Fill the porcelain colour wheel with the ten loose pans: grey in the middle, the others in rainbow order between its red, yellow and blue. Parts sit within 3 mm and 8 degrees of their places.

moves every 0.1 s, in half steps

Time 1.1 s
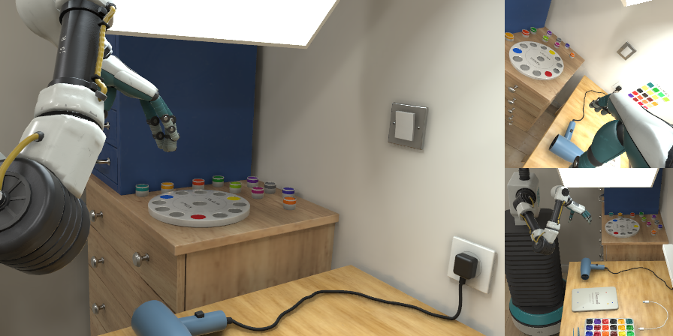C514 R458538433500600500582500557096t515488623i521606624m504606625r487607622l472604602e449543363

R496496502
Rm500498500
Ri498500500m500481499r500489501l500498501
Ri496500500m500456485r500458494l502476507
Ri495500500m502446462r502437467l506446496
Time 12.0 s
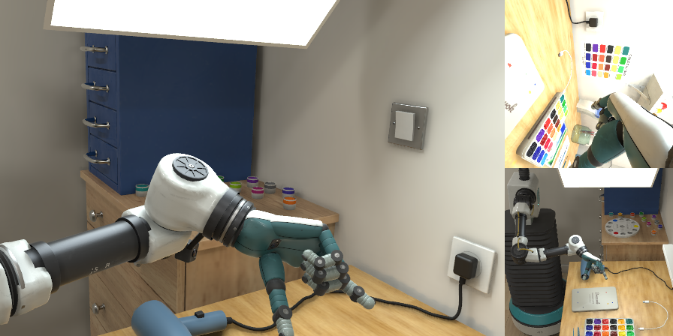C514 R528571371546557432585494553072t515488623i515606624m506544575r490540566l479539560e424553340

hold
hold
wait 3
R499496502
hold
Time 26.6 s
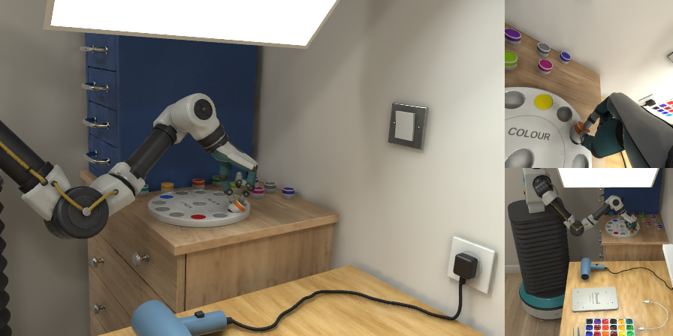C514 R499583515500600500596500526000t516536623i516557624m507544568r490542560l478540555e425578464

Rt500503500
Rt500503499
hold
hold
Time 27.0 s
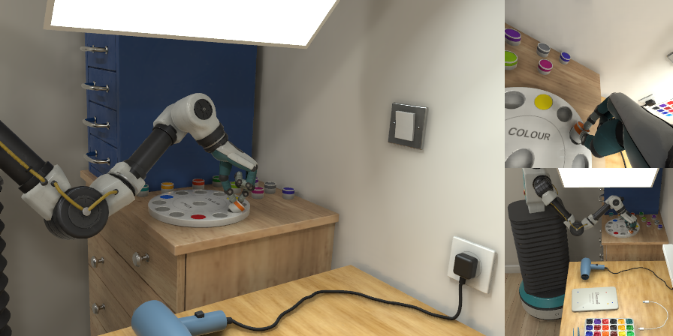C514 R499582515500600500596500526000t516537623i516556624m507544568r490542560l478540555e425578464

Rt500501500i500501500m500500501r500499501
Rt499494501i499507501m500500502r500500502l500500502
Rt499486501i499514501m500500505r500498503l500499504
Rt499484501i499516501m499500505r500498504
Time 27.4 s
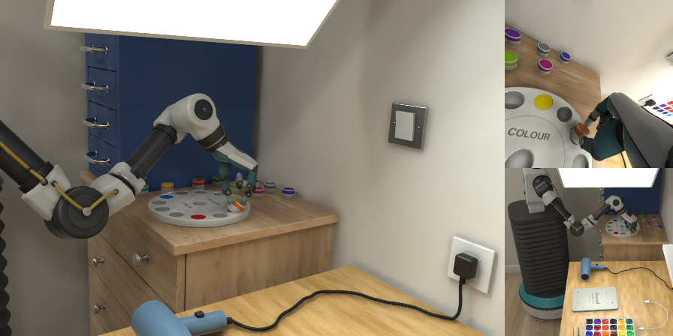C514 R499583515500600500596500526012t515528624i516566625m507544571r490540563l478540557e425578464

Rt500487501m499499503r500499503l501499503
Rt500494500m500500502
Rm500500501r500501501
hold
hold
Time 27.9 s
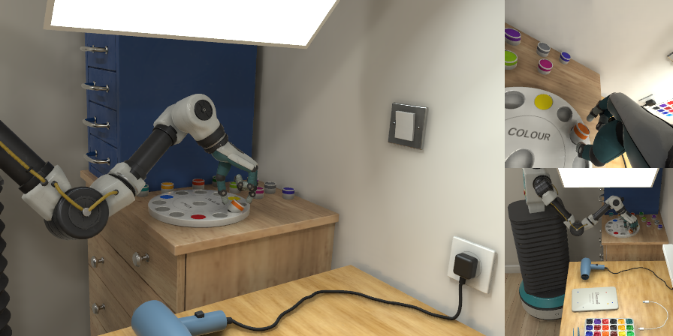C514 R499583515500600500596500526024t515519624i515574625m506544574r490540566l479539560e425578464

hold
R497496501502486501500
R497494501502472501500
R498492499503462502500
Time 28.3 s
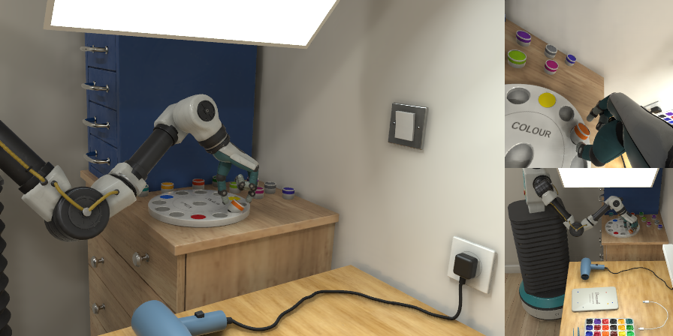C514 R499583515500600500593500537024t515519624i515574625m506544574r490540566l479539560e426577461

R498494499503458502500
R500494500503456502500
R499492502502458504500
R499492502504458505500
